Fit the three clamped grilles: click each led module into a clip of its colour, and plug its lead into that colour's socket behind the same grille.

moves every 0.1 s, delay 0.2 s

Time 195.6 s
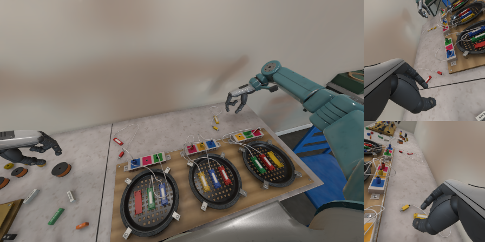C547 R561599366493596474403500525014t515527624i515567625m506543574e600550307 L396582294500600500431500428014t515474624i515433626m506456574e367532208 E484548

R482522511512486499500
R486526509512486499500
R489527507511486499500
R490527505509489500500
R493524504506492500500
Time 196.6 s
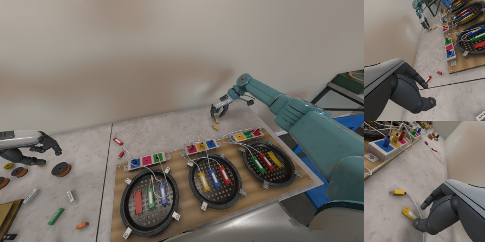C547 R550618374500600499400500490014t515527624i515567625m506543574e585558312 L396582294500600500431500428014t515474624i515433626m506456574e367533208 E484548

hold
R501505497501500500500
R502510493501501500500
R502513494
R501513498
R500509500
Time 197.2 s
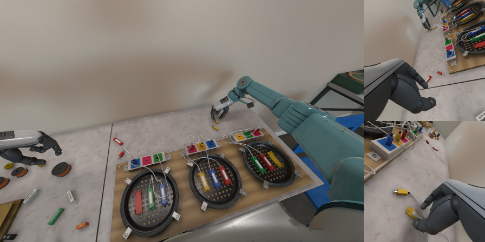C547 R551622372500600500400500491014t515527624i515567625m506543574e588560310 L396582294500600500431500428014t515474624i515433626m506456574e367533208 E484548

R500505500t500502500i500499500
R500503500t500504500i500497500
R500502500
Rt500504500i500496500
Rt500504500i500496500
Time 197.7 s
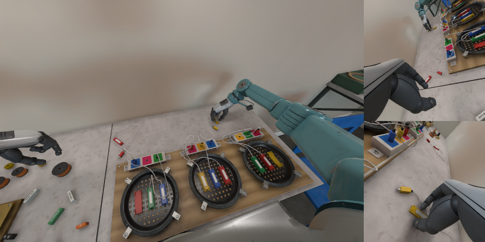C547 R551624372500600500400500491010t515529624i516566625m506543574e587560311 L396582294500600500431500428014t515474624i515433626m506456574e367533208 E484548

R501503500500500500500t500504500
Rt500504500i500496500
Rt499504500i500495500
R500503499t499504500
Rt500502499i500497499
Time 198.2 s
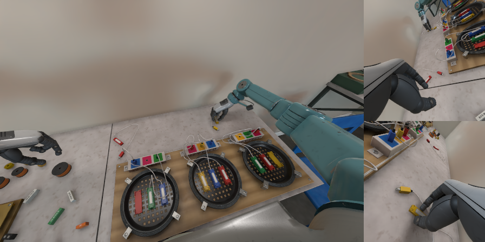C547 R551624372500600500400500492005t515533625i515563626m506543574e587560311 L396582294500600500431500428014t515474624i515433626m506456574e367533208 E484548

Rt501506498i501494498m500500499
R501501499t501510497i502491497m500500497
R503491497t501511497i502490497
R505479494500499500500t501511497i502489497m500500497
R507466491500498500500m500500497e523485493
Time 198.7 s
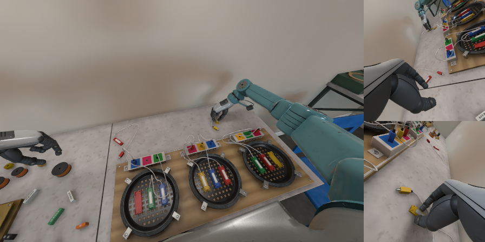C547 R551622372500600500400500491003t515534624i516561625m506543572e589560310 L396582294500600500431500428014t515474624i515433626m506456574e367532208 E484548

R510460488500498500500m500500497e526481492
R514458483500498500500
R518461478499497500500m500500497
R523468472499497500500
R527477467499497500500m500500497
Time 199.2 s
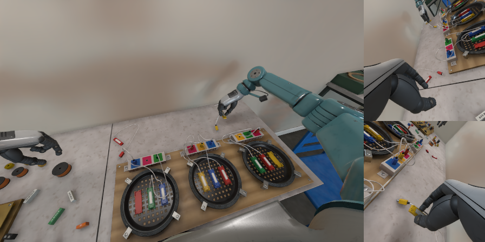C547 R558603364500600501401500487003t515534624i516561626m506544568e603552304 L396583294500600500431500428014t515474624i515433626m506456574e367533208 E484548

R530487463
R532495461500498501500m500500497
R532499461500497501500
R532500461499497500500
R532500461499497500500m500501499
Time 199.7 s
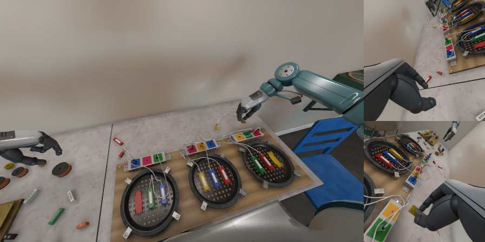C547 R576596342500600501402500482003t515534624i516561626m506544564e622543286 L396583294500600500431500428014t515474624i515433626m506456574e367533208 E484548

R532501461499497500500
R532502461499497500500
R532505462499497500500e510472468
R530512464500497500500e506477474
R528521466500497500500e504484478
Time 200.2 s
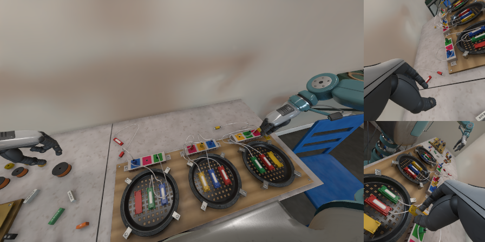C547 R591597323500600500403500478004t515534624i516561626m506545563e631528267 L396583294500600500431500428014t515474624i515433626m506456574e367533208 E484548

R523530472499497500500e502493488
R517534479
R512532486499498500500
R508525491
R503514496
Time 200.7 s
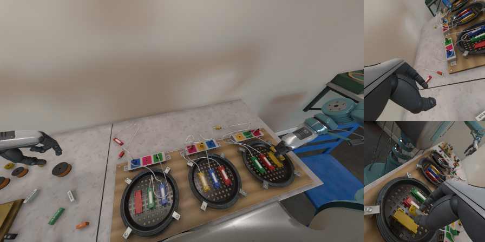C547 R603613309500600500404500473004t515534624i516561626m506545563e632525262 L396583294500600500431500428014t515474624i515433626m506456574e367533208 E484548

R501505499
Rt502511497
hold
hold
hold
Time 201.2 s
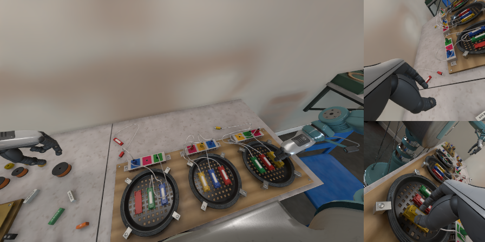C547 R603616308500600500404500473004t516534624i516561626m506545563e632526263 L396583294500600500431500428014t515474624i515433626m506456574e367533208 E484548

R500499500
hold
R500499501
hold
hold
hold
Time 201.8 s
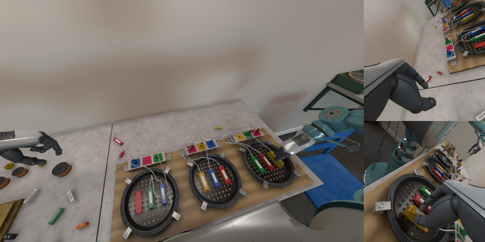C547 R603615308500600500404500473004t516534624i516561626m506545563e632526263 L396583294500600500431500428014t515474624i515433626m506456574e367533208 E484548

R500503500
R500507500500501500500
R500508500
R500506500
R500505500
R500504500
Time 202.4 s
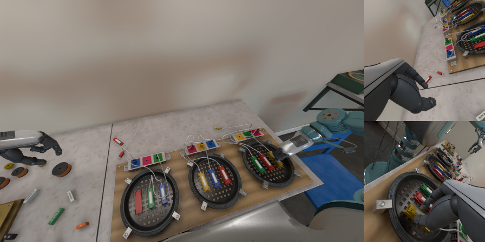C547 R603618309500600500404500474004t516534624i516561626m506545563e631527264 L396583294500600500431500428014t515474624i515433626m506456574e367533208 E484548

R500503500
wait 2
R500503499t502519493i502482493m500500501
R500504499t504530486i505472486
R500507499t504533484i506469484
R500510500t504534484
R500512500t504533484m500501499
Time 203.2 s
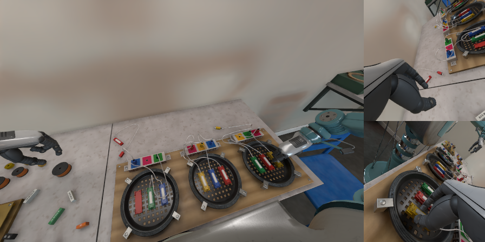C547 R603619309500600500403500474002t516535624i516560625m506545564e632528265 L396583294500600500431500428014t515474624i515433626m506456574e367533208 E484548

R500514499t503533484i506469484
R500514499
R500514499
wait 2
R500507499500499499500t501518494i502484494
R500502499t500501500i500499500
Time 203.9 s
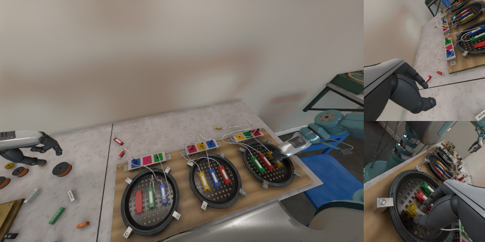C547 R603620309500600500403500474003t516534624i516559624m506545563e632528265 L397583294500600500431501428014t515474624i515433626m506456574e367533209 E484548

R500500500t500499500i500501500
R500500500t500499500i500501500
R500500500t500498500i500501500
Rt500498500i500502500
Rt500496500i500504500
hold
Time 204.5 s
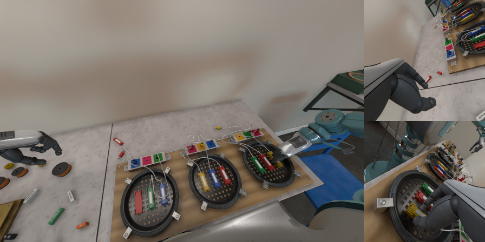C547 R603619308501600500404500473009t516530624i516562625m506545563e631527264 L396582294500600500431500428014t515474624i515433626m506456574e367533208 E484548

Rt500497500i500502500m500498503
R500498501t500500499i500499500m500499506
R498490503499502500500t500501500i500499500
R495481505498506499500i499500500m500500504
R493476507497511500500
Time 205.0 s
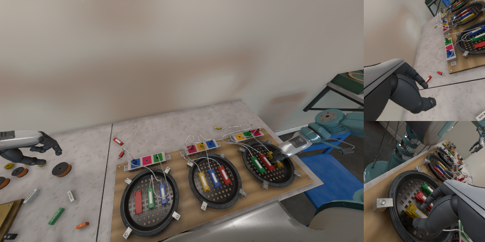C547 R603616309501600499403501476011t516528624i516564625m506544568e631527264 L396583294500600500431500428014t515474624i515433626m506456574e367533208 E484548

R492475509496515500500m500500502
R491476511495517500500m500500502
R489477513495517500500m500500502
R487479515495517500500m500500502
R485483517495518501500m500500502
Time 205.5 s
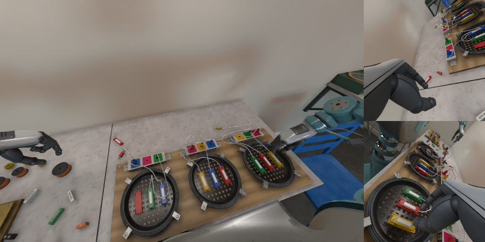C547 R598604314500600492400500501011t516528624i515565625m506544570e632522261 L396583294500600500431500428014t515474624i515433626m506456574e367533208 E484548

R484487519495518501500m500500502
R483490519496518501500m500500502
R482493520496518502500m500500502
R481496521496517502500
R481499521496517502500
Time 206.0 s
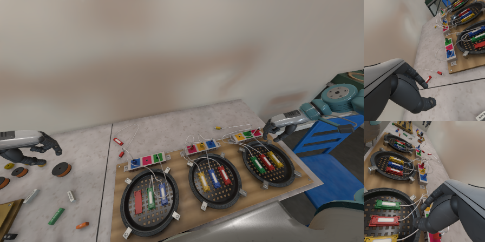C547 R589597324494598484406500534011t516528624i515565625m507543573e631523263 L396583294500600500431500428014t515474624i515433626m506456574e367533208 E484548

R481500521496518503500
R481500521496518503500
R482500521496518503500
R482501521496518503500
R482501521497518503500
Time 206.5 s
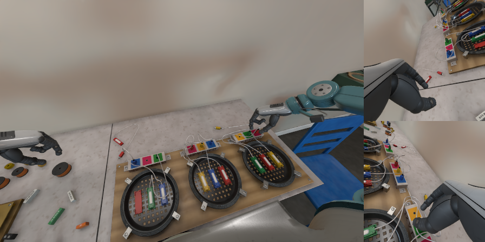C547 R578597336482596479424500565011t516528624i515565625m507543574e630529269 L396583294500600500431500428014t515474624i515433626m506456574e367533208 E484548

R481502520497517504500
R482503520497517504500
R483506519497518504500
R483509518498518504500
R484513517498518504500
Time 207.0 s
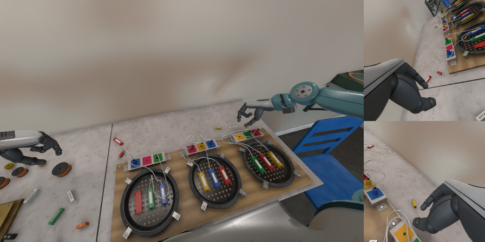C547 R568598346470594481446500584011t516528624i515565625m507543574e628536274 L396583294500600500431500428014t515474624i515433626m506456574e367533208 E484548

R485516516498518504500
R487520514499518505500
R489523512499518505500
R491524509499518505500
R492525507499517505500
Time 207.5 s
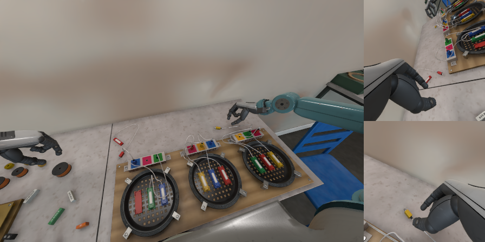C547 R560608355458590490477500597011t516528624i515565625m507543574e625543279 L396583294500600500431500428014t515474624i515433626m506456574e367533208 E484548

R493525506500514504500
R495522505500510503500
R498513503500505501500
R500504502501502500500
hold
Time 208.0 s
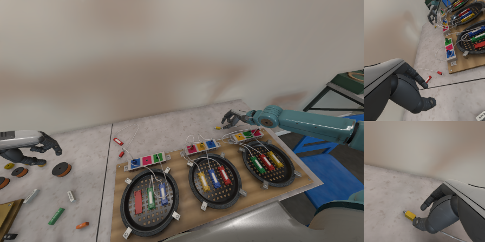C547 R557619358451587498498501600011t516528624i515565625m507543574e623551281 L396583294500600500431500428014t515474624i515433626m506456574e367533208 E484548

R500500500
hold
hold
R497503499499503500500
R493505498499507500500
R491506498500508499500
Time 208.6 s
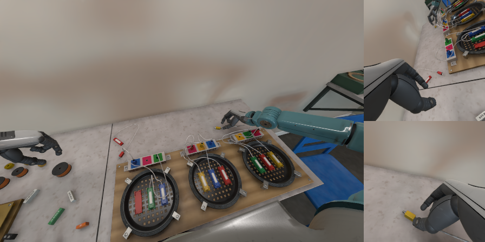C547 R557619358451587500499500600011t516528624i515565625m507543574e623551281 L396583294500600500431500428014t515474624i515433626m506456574e367533208 E484548

R492505499500507499500
R495508500500505500500
R498512500
R500509500
R500504500t499503500i500499500
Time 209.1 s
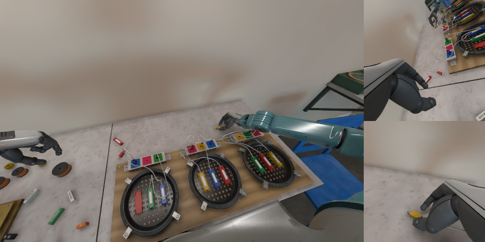C547 R553623357451587505511501599011t516528624i515565625m507543574e621557281 L396583294500600500431500428014t515474624i515433626m506456574e367533208 E484548

Rt499505500i500497500
R500502500
Rt499505500i500496501
R501502500t499505500i501496501
Rt499505500i501495500
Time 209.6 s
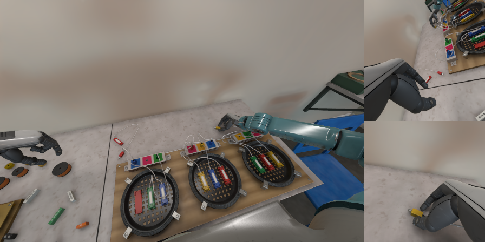C547 R553624358451587505511501599006t516532625i515562625m507543574e621557281 L396583294500600500431500428014t515474624i515433626m506456574e367533208 E484548

Rt499505500i501493500
Rt499502499i500497499
Rt500506498i501493498
Rt500511496i502489496m500500497
Rt500515495i502486495
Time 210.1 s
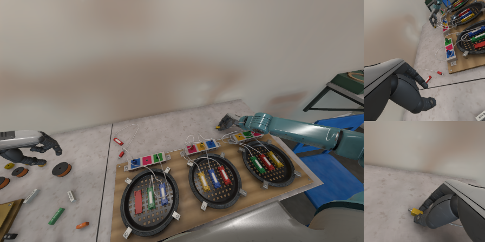C547 R553624358451587505511500599001t516535625i516559626m507543574e621557281 L396583294500600500431500428014t515474624i515433626m506456574e367533208 E484548

R500500499m500500497
R501492499500499497500t500515495i502485495m500500497
R502482499500498494500t501513496i502487496m500500497
R501478498499496489500t501508497i502492497m500500497
R500480498499494484500t501507498i501493498m500500497
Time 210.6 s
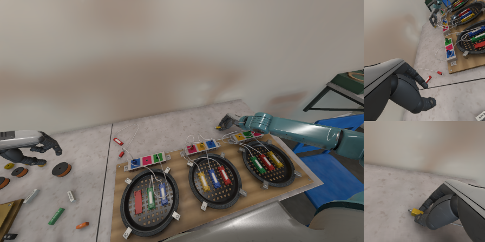C547 R553622357454589504510500600000t515536624i516558626m507544570e621555281 L396583294500600500431500428014t515474624i515433626m506456574e367533208 E484548

R500482499499493482500m500500497
R500482499499493482500m500500497e495495511
R500482498500494482500m500501498
R500482497501494482500
R500484497501494482500
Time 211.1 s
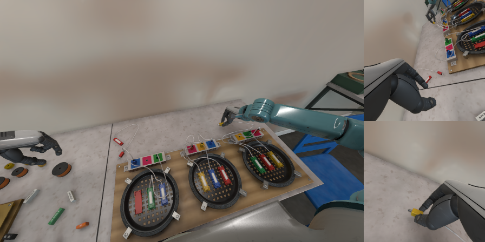C547 R555612356482598500499500600001t516535624i516558626m507544565e619552286 L396583294500600500431500428014t515474624i515433626m506456574e367533208 E484548

R501484497501494482500
R502484496501493482500
R503485495502493482500
R504487494502494483500
R506489493503494483500
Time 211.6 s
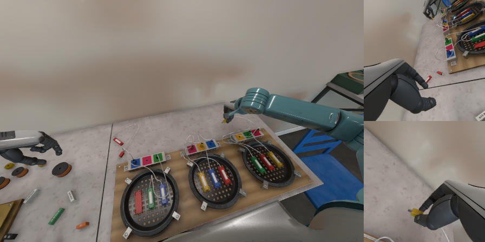C547 R557603354515599502487500599001t516535624i516558626m507545565e615553291 L396583294500600500431500428014t515474624i515433626m506456574e367533208 E484548

R509494492503494482500
R510498490504494482500
R510502490504494482500
R510506490504493483500
R509511491505493483500
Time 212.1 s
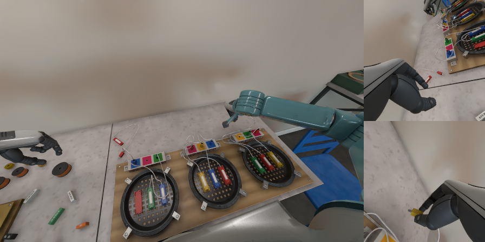C547 R562599350546588512475500597001t516535624i516558626m507545565e614553293 L396583294500600500431500428014t515474624i515433626m506456574e367533208 E484548

R507514491506494483500
R505516490506494483500
R504515489506494483500t501508498i501492497e494510502
R503513487506494483500i501493497
R503509485507494484500i501492498
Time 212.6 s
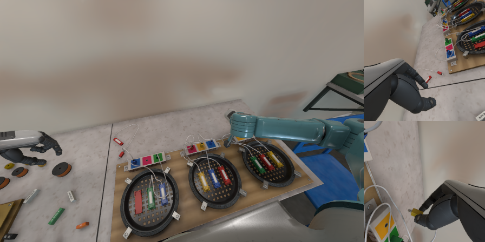C547 R568605345571565528463500593001t516535625i516558626m507545565e612558292 L396583294500600500431500428014t515474624i515433626m506456574e367533208 E484548

R505507481505495488500t500507498i501493498
R505504480503497493500t500507498
R503502488t500508498i501492497
R501501496500500499500
hold
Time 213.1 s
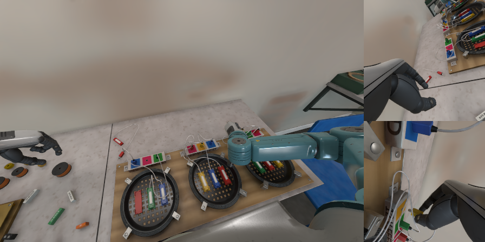C547 R570607337579549538456500590001t516535625i516559626m507545565e612562291 L396582294500600500431500428014t515474624i515433626m506456574e367533208 E484548

hold
R499503500502500499500i501491498
R498505499504500499500t500509497
R499506499m500500499
R500506500i502490497
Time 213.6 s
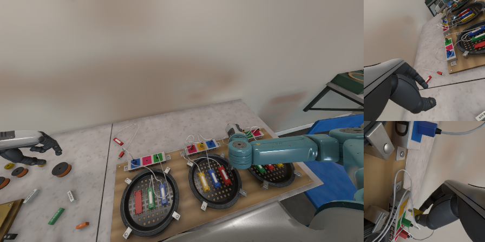C547 R570609337579546540456498590001t515536625i516559626m507545565e611564291 L396583294500600500431500428014t515474624i515433626m506456574e367533208 E484548

R500506500
R500506500
R500506500
R500507500t501510497i501489496
R501507500t503511497i502487496m500500499
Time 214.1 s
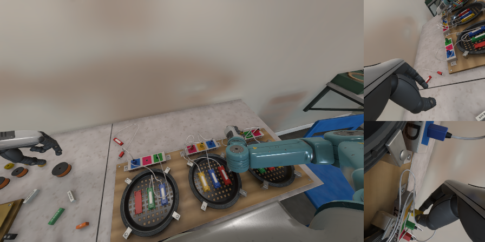C547 R570611337579546540456497590001t514536624i516559626m507545564e610565290 L396583294500600500431500428014t515474624i515433626m506456574e367533208 E484548

Rt503512497i502485495
Rt504514496i503484494
Rt504515495i503482493
R503504499t505519493i504477491
R505504498501500501500t506522491i505474489
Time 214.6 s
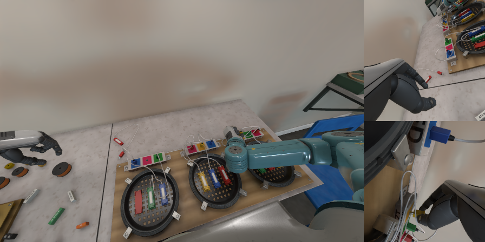C547 R569612337579546540456497590000t511538624i515560626m507545563e610566291 L396583294500600500431500428014t515474624i515433626m506456574e367533208 E484548

R507504497502500501500
R506505496502500501500
R505507497502500502500
R504508498502501502500
R504510498502501501500
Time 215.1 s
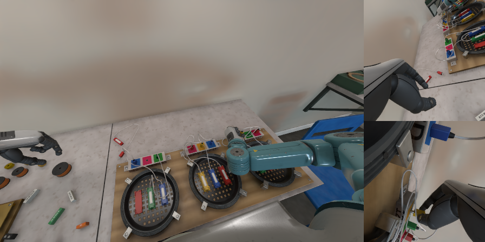C547 R570612337578546543456492589000t511539623i515560626m507545563e611565289 L397583294500600500431500428014t515474624i515433626m506456574e367533208 E484548

R503512498502500501500
R503513497502500501500
R504514497
R505514497
hold
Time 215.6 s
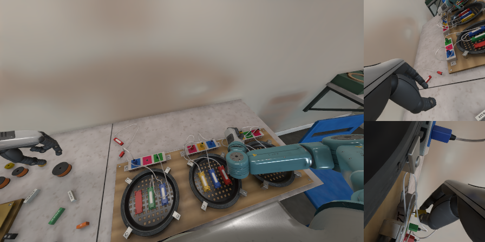C547 R570614337577545546456484588000t507543621i515563627m507545563e611568289 L397583294500600500431501428014t515474624i515433626m506456574e367533209 E484548

hold
hold
R507509497498500500500
R508510497
R507510498498501500500
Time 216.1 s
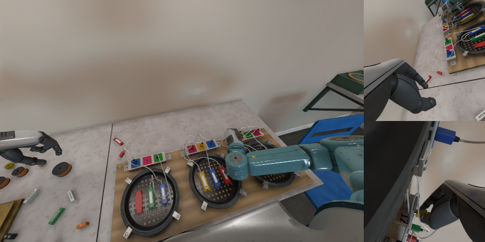C547 R570614337576545546456483588000t507544621i515563627m507545563e611568288 L397583294500600500431501428014t515474624i515433626m506456574e367533208 E484548

R505510499499501500500
R504510497
R504511495
R505511495499501499500
R506511496500501499500
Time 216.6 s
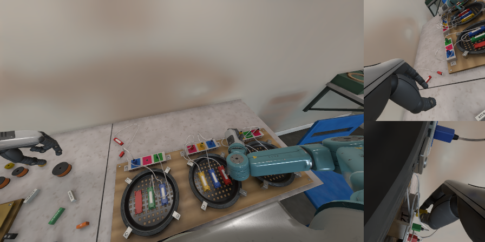C547 R570614336576546547457482588000t507543621i515563627m507545563e611567288 L397583294500600500431500428014t515474624i515433626m506456574e367533208 E484548

R506511497
R506512497
hold
hold
R507511497
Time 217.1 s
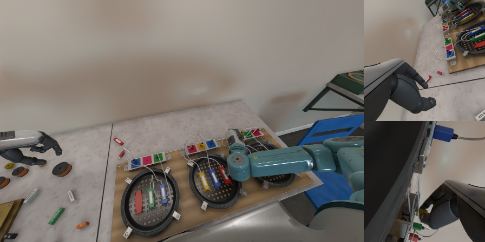C547 R571615336575547546457481588000t508543622i515563627m507545563e612567288 L397583294500600500431501428014t515474624i515433626m506456574e367533209 E484548

hold
hold
R505511499
R504511497
R503511495
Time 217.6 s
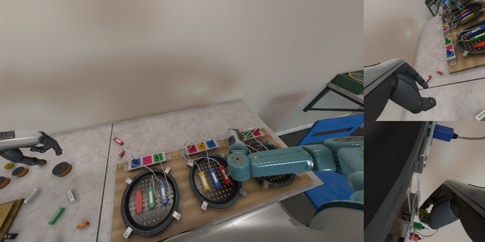C547 R570615336575547546457481588000t508543622i515563627m507545563e612567288 L397583294500600500431501428014t515474624i515433626m506456574e367533209 E484548

R504511495
R506511496
hold
hold
hold
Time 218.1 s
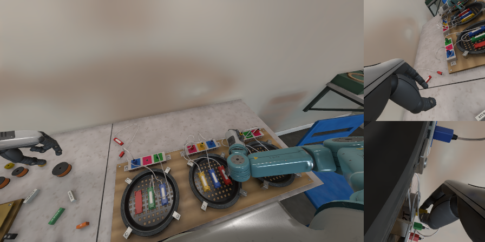C547 R571615336575547546458481589000t509543622i515563627m507545563e612567287 L397583294500600500431501428014t515474624i515433626m506456574e367533209 E484548

R505506498493500494500t508514494i505473489m500500501
R505502498487499491500t507502499i503485494m500498503e500493506
R505501499490500493500t506489502i501498498m500500506
R504501498t503485502i500504499m500499506
R504502498t502485502i500504499
